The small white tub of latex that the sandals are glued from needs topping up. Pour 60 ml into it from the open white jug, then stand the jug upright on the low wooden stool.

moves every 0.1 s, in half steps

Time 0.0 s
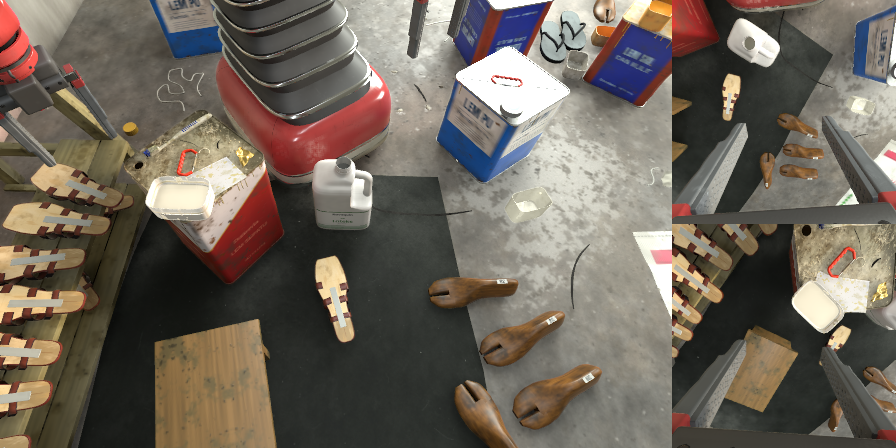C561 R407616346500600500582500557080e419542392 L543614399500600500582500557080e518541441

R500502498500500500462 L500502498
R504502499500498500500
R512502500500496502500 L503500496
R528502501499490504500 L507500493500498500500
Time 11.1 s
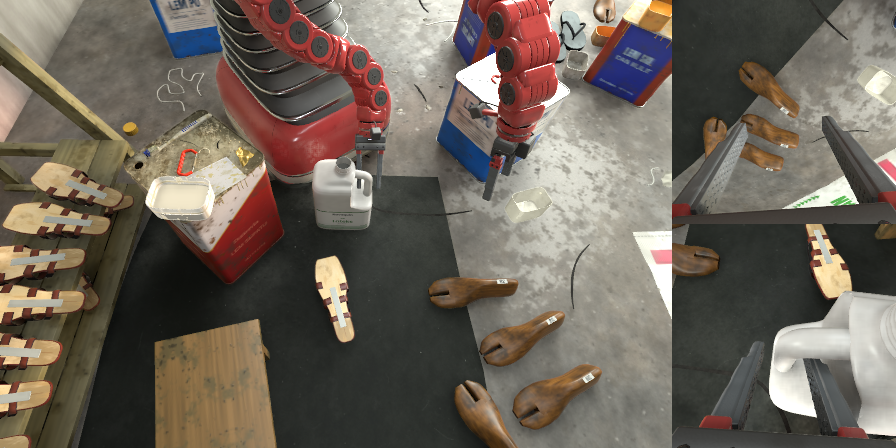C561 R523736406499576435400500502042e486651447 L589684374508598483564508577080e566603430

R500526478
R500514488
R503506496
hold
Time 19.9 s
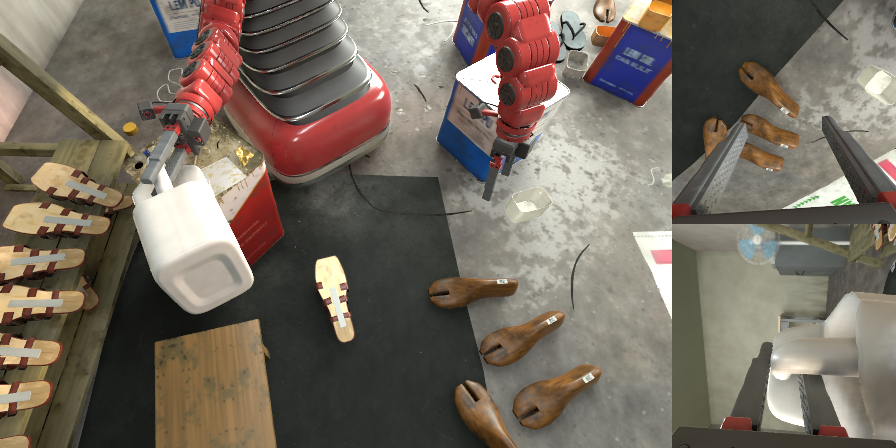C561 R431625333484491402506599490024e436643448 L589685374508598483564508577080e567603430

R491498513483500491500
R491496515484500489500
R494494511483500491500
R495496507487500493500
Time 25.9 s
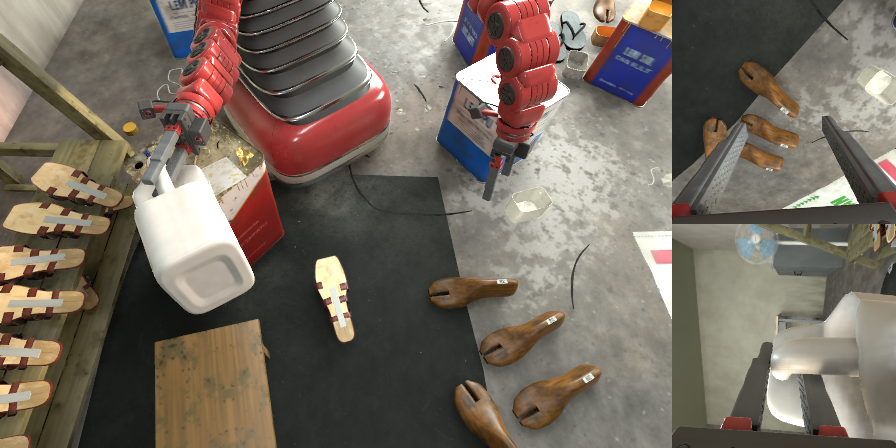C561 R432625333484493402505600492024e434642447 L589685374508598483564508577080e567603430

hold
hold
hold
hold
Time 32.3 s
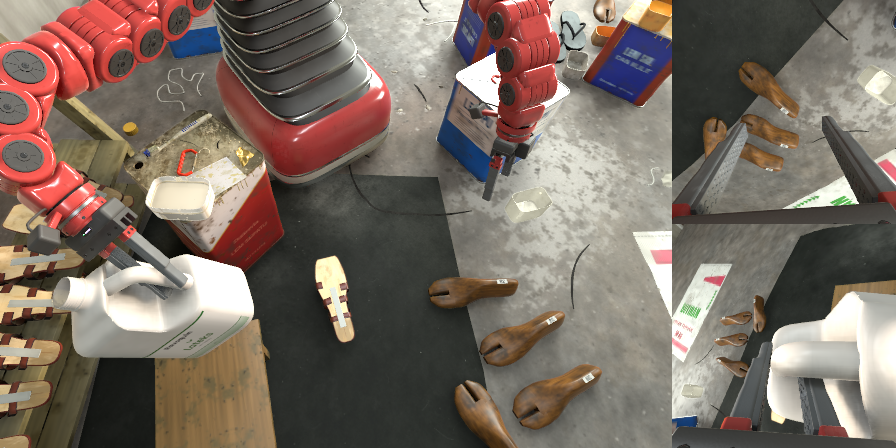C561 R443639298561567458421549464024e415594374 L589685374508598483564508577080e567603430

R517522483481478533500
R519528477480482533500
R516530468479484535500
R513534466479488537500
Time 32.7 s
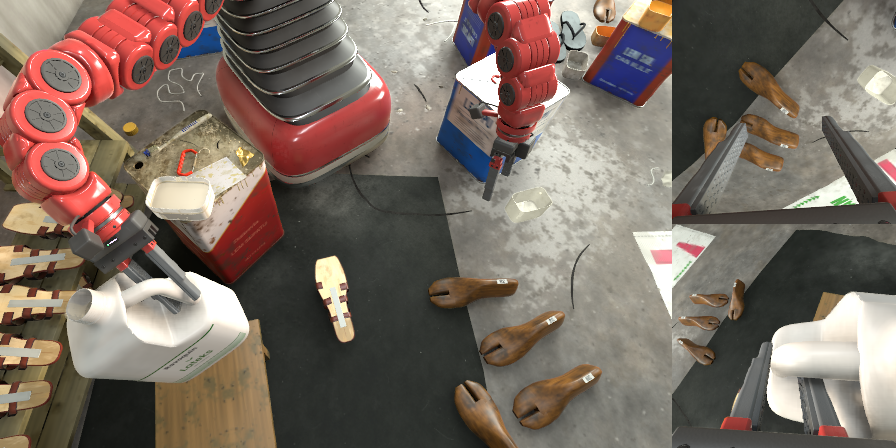C561 R446644294551574455417526450024e422597373 L589685374508598483564508577080e567603430

R513540462481490533500
R511538461482494531500
R511534465483496527500
R506528469485498524500
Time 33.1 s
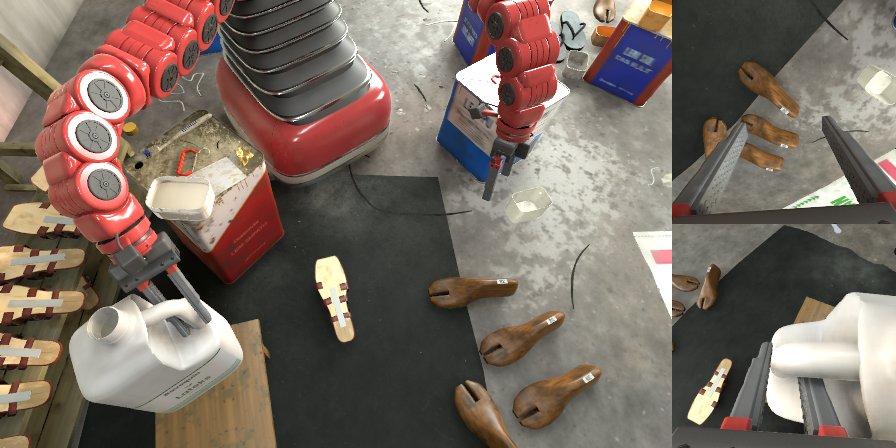C561 R448650288540577450417508445024e430600371 L589685374508598483564508577080e567603430

R505524474489498516500
R504516480494500511500
R500508488
R497502493497502507500
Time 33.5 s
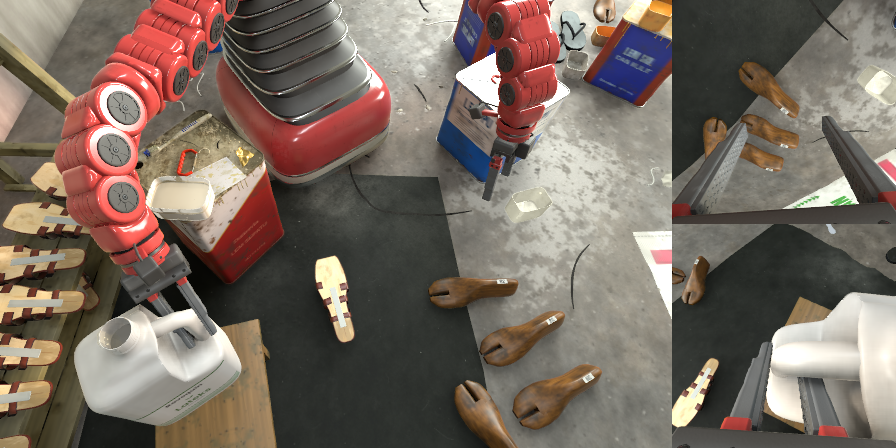C561 R450654284535577447417500444024e434600369 L589685374508598483564508577080e567603430

hold
hold
R498498500
hold
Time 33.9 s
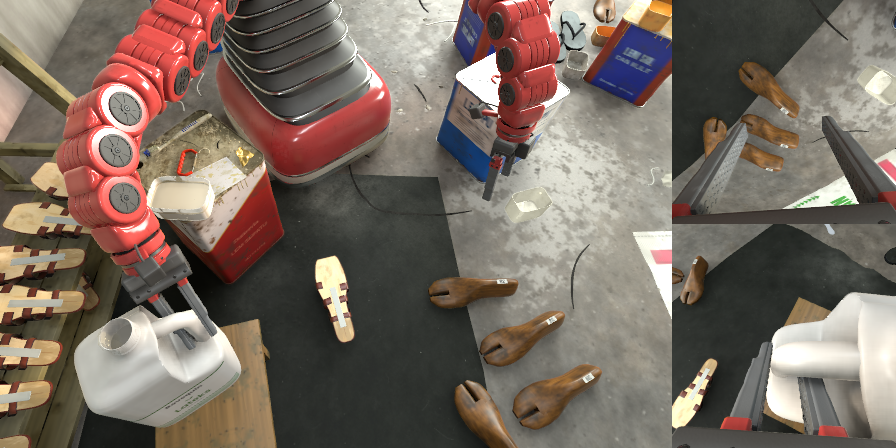C561 R450655284535577447417499444024e434600369 L589685374508598483564508577080e567603430

R496500499495500505500 L500504500
R498512500e501524506 L500514500e500518502
R498526498e499536506 L500530500e500534502
R498544498e499546504 L498548500e502544500
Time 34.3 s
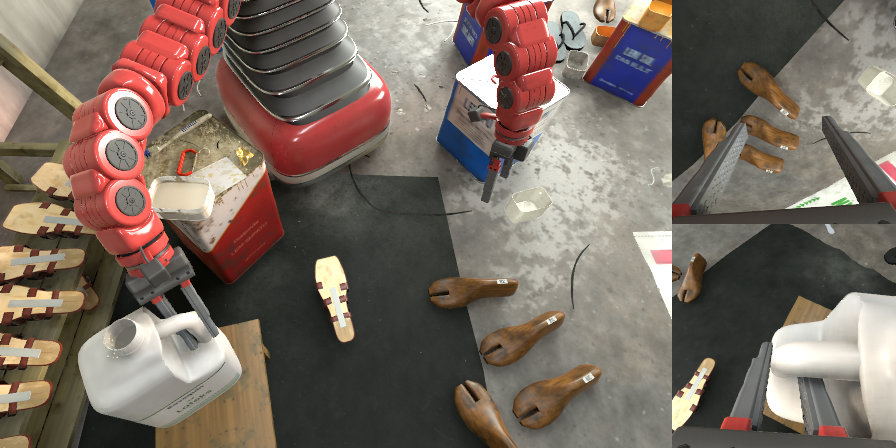C561 R450658284534577446417498444024e434603370 L589688374508598483564508577080e567605430

R496546497e499548504 L500554498e504542499
R494544499e501548506 L500548500e504540499
R496538501e501544506 L502540498e504540501
R498534500e501544504 L500538498e502540500
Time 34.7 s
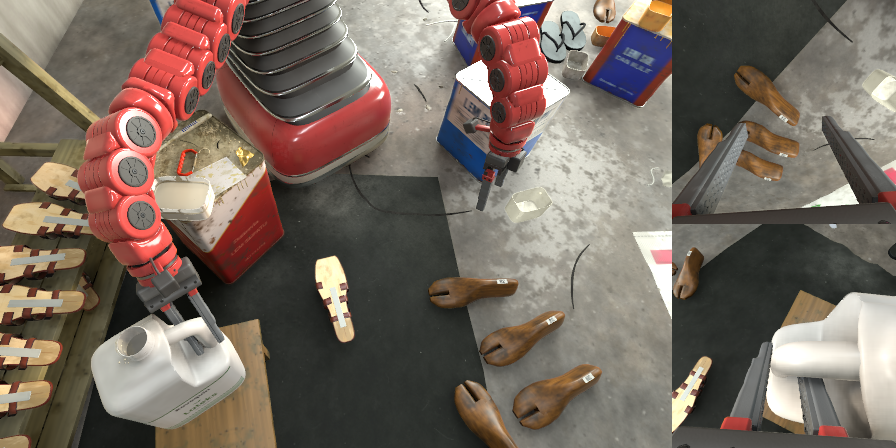C561 R450666284534577446417498444024e434610369 L589696374508598483564508577080e567613430

R498536500e499546506 L500540498e504540501
R496536499e499544506 L498538498e502540502
R498536500e501544506 L498538498e502540502
R498536500e499546506 L500540498e502542502
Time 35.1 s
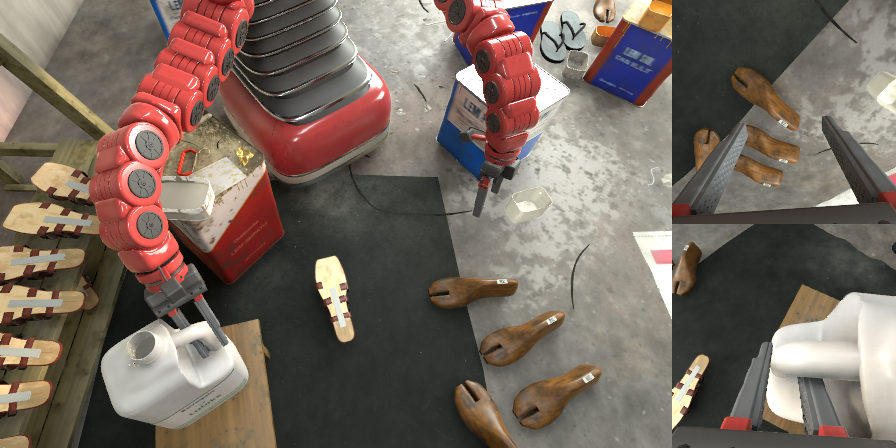C561 R450673284534577446417498444024e434617370 L589703374508598483564508577080e567619430

R498538500495500505500e501546506 L500542500e504542503
R498536500e501546504 L500540500e502540502
R496534499e501542504 L500538500e502538502
R498532500e500540502 L500536498e502538502
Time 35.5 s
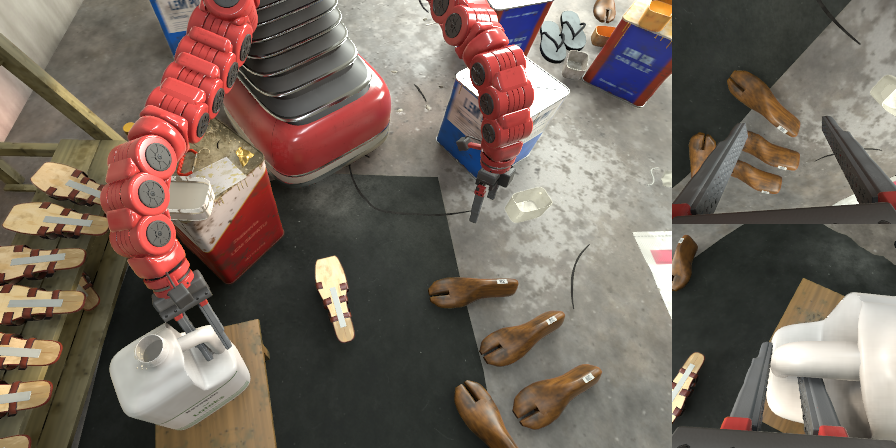C561 R449680284534577446417497444024e434624370 L589710374508598483564508577080e567626430

R498532498e500542502 L500534498e502536500
R498528498e500542502 L500532500e502536502
R498520500e497538504 L500524500e499536504
Re499526504 Le499524504
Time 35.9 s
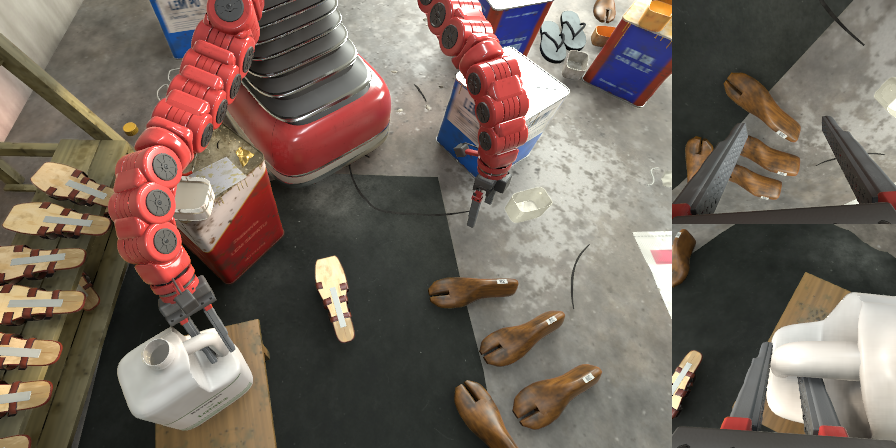C561 R450685284534577446417498444024e434631370 L589715374508598483564508577080e567633430

hold
hold
hold
hold
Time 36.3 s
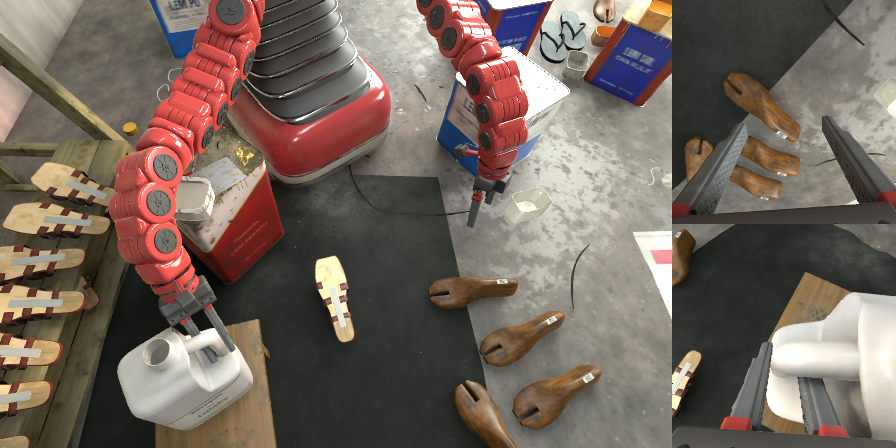C561 R450685284534577446417497444024e434632370 L589715374508598483564508577080e566634430

hold
R498500498
R496504499
R498508500
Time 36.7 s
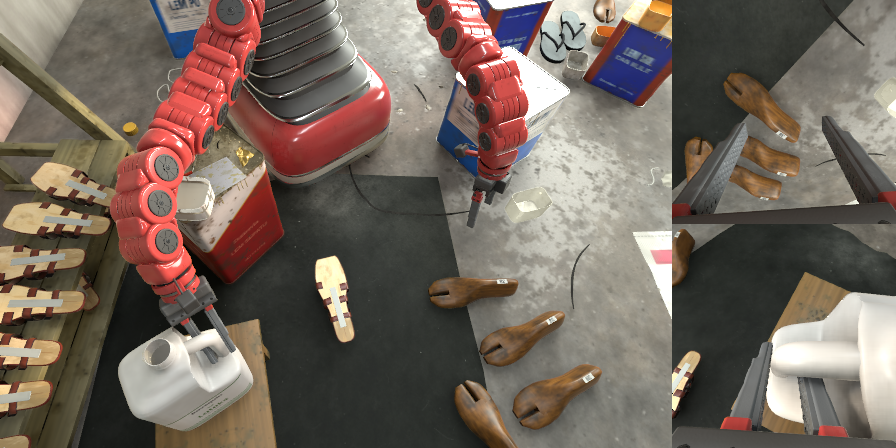C561 R450686284534577446417497444024e434632370 L589715374508598483564508577080e566634430

R498510500
R498510498
R498510500
R496510499
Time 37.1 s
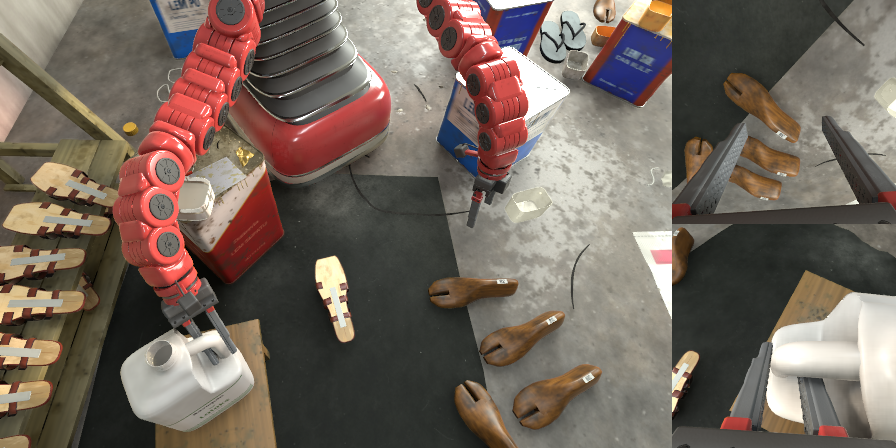C561 R450688284534576445417497444024e434633370 L589715374508598483564508577080e566634430

R496512501
R498512500
R498514502
R498498500
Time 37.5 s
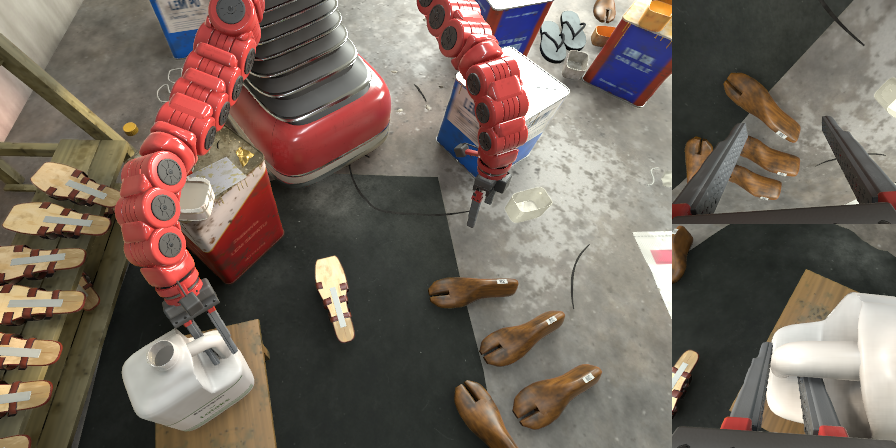C561 R450689284534577445417496444024e435633370 L589715374508598483564508577080e566634430

hold
hold
hold
hold
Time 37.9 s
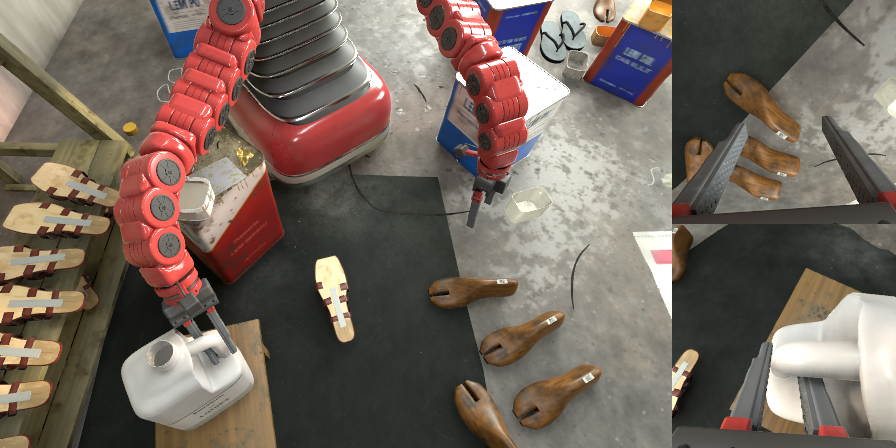C561 R450689284534577446417497444024e435633370 L589715374508598483564508577080e566634430

hold
R498502498500500500517
hold
hold
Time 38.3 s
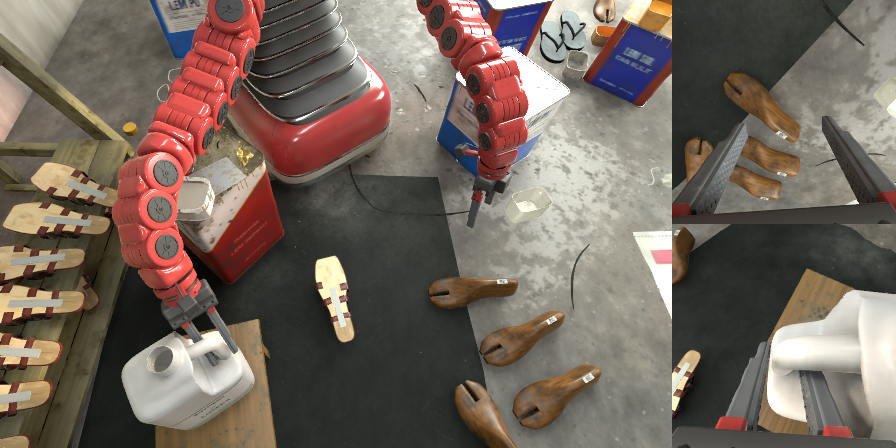C561 R450688284534577446417498444036e435632369 L589715374508598483564508577080e566634430

hold
hold
R498504502
R495496505
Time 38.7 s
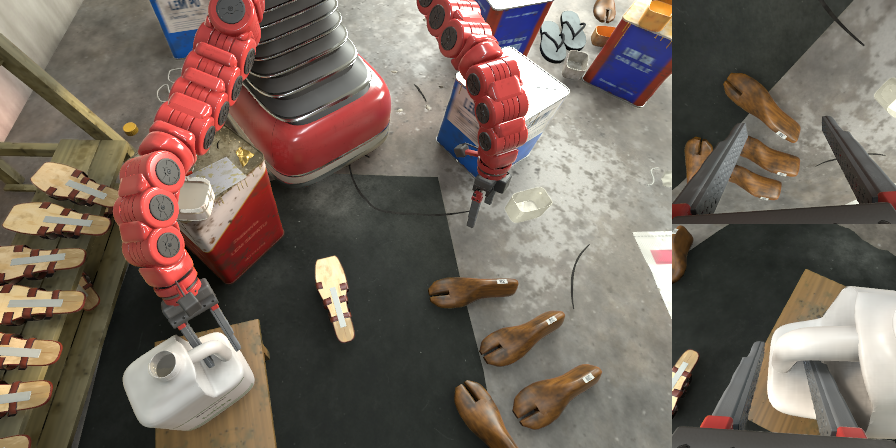C561 R449688284534577446417497444041e435632370 L589715374508598483564508577080e566634430

R489484514
R486472522
R480456531
R472444538
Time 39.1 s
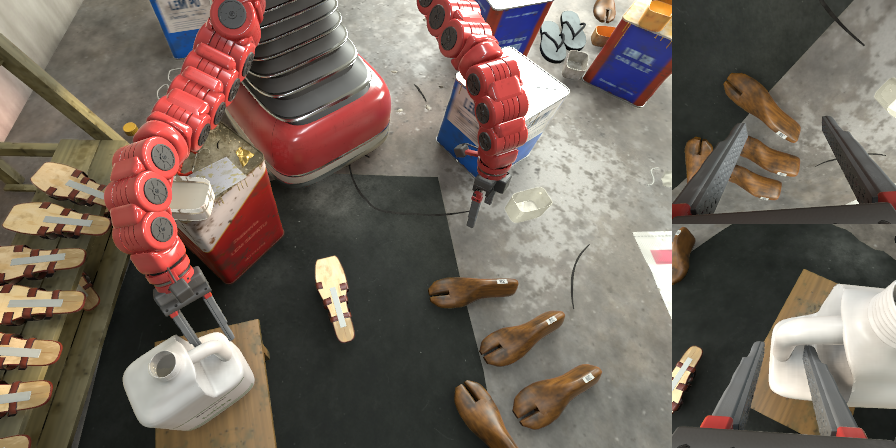C561 R447683288533577445417496444041e432634374 L589715374508598483564508577080e566634430

R471436545500500498500
R467434545
R474442542
R477452534502500498539
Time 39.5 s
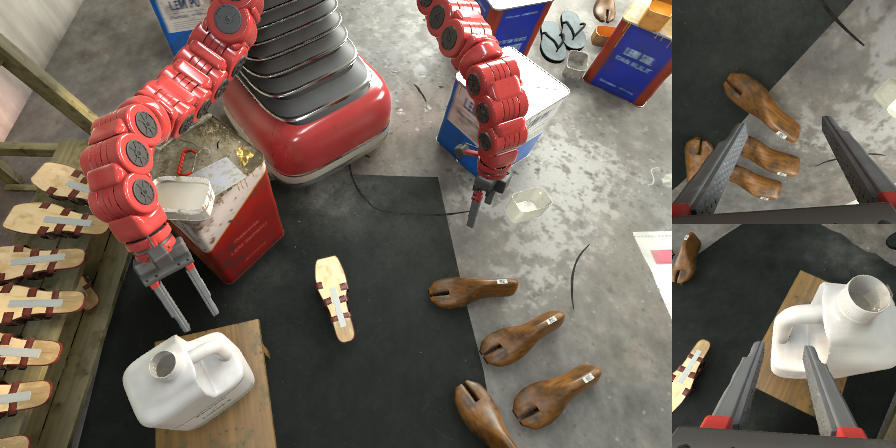C561 R442671297533577445417496445041e423633381 L589715374508598483564508577080e566634430

R485466524
R487476514
R493488507
hold
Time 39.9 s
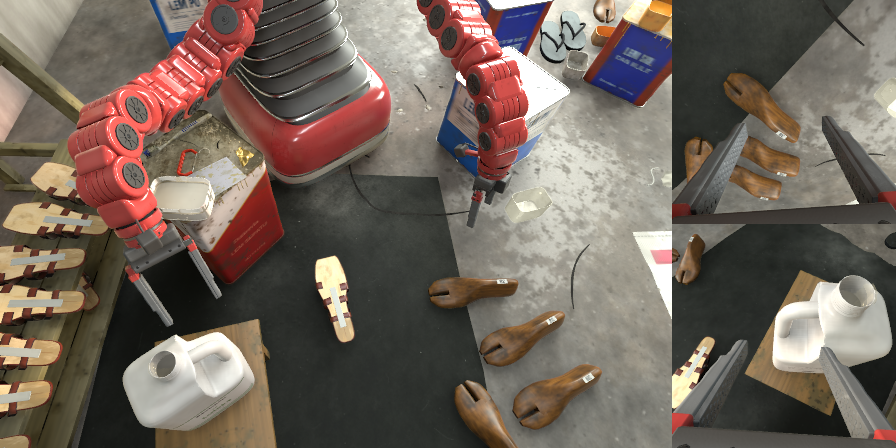C561 R440667300533577446417497445080e420631383 L589715374508598483564508577080e567634430

hold
hold
hold
hold
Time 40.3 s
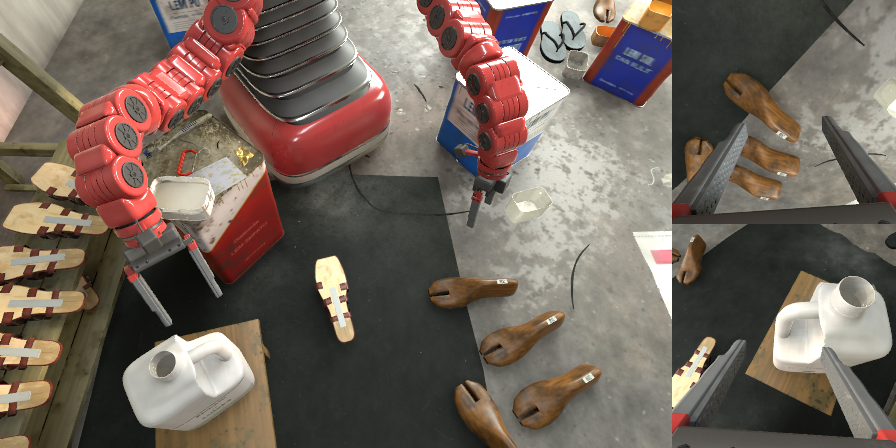C561 R440666300534577446417497445080e420631383 L589715374508598483564508577080e566634430

hold
hold
hold
hold
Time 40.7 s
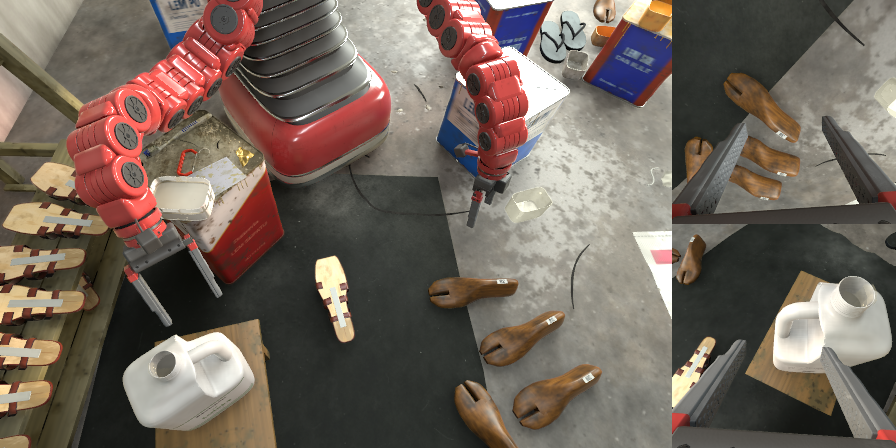C561 R440666300534577446417497445080e419631383 L589715374508598483564508577080e566634430

hold
hold
hold
hold
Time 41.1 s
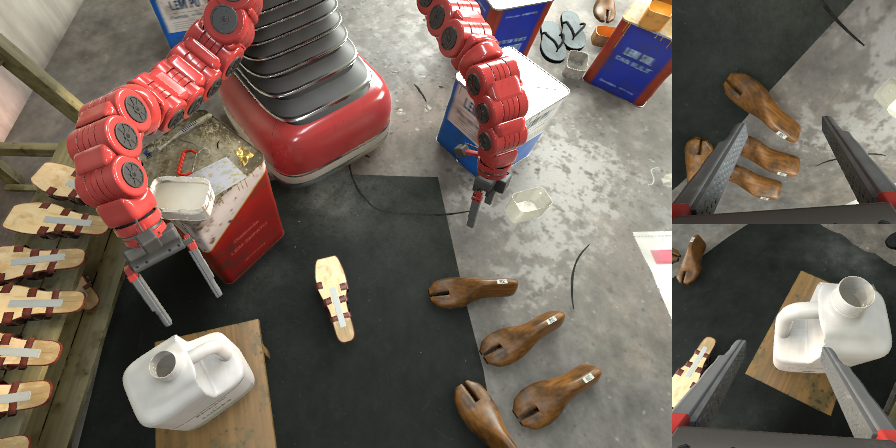C561 R440666300534577446417497445080e419631383 L589715374508598483564508577080e566634430

hold
hold
hold
hold
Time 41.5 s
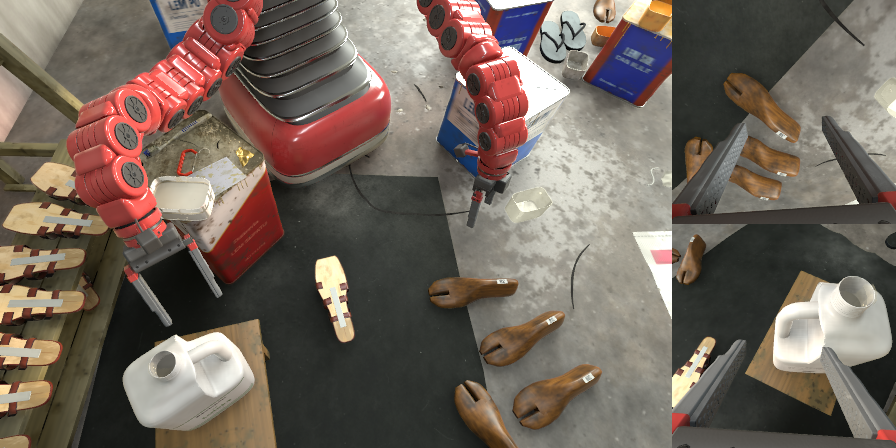C561 R440666300534577446417497445080e419631383 L589715374508598483564508577080e566634430

done
